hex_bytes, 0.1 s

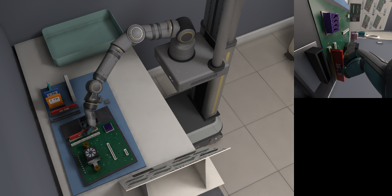R -318 1342 772, -60 73 -32, 46 -1 -89, 0, tips 10 33 103, 20 45 105, 6 46 105. Base. Camera 1398, -2 81 58, 100 2 0

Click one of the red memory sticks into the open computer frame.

7BD8027B8800800800FFF800800800800800800800800800800800800
